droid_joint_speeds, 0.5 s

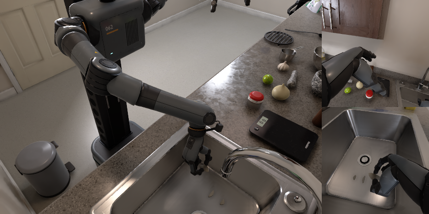R joints 84 34 -98 61 -110 71 -16, 685 -126 870, 50 21 -84, -13 -94 -31, 6, tips 17 29 108, 25 60 109, 6 44 67, -13 42 59. L joints -40 100 79 129 -107 56 -81, 485 213 1329, 65 -48 -59, -74 -57 -35, 96, tips 17 13 122, 29 -106 123, 6 -107 125, -18 -107 121. Torso joints 672. Camera 859 -559 1610, -48 53 -70, 74 68 0

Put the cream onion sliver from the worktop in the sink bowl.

[-0.31, -0.29, 0.02, -0.80, -0.09, -0.44, -0.26, 1.00, 0.000, 0.000, 0.000, 0.000, 0.000, 0.000, 0.000, 0.000, 0.000, 0.000, 0.000, 0.000, 0.00, 0.00, 0.00, 0.00, 0.00, 0.00, 0.00, 0.00, 0.000, 0.000, 0.000, 0.000, 0.000, 0.000, 0.000, 0.000, 0.000, 0.000, 0.000, 0.000, 0.000]
